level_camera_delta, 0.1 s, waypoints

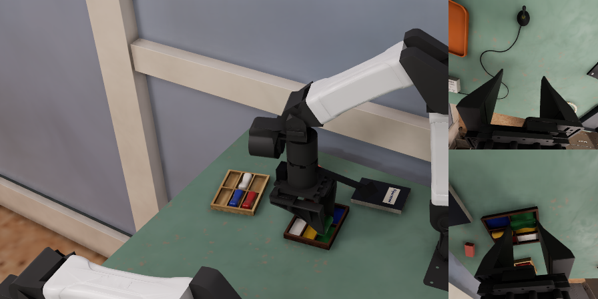R 111 959 1038, 0 100 0, -43 0 -90, 49. L -229 888 599, 5 100 -2, -43 0 -90, 75. Camera 1002, -5 60 80, 100 9 0

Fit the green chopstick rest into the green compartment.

R502505499500500500495
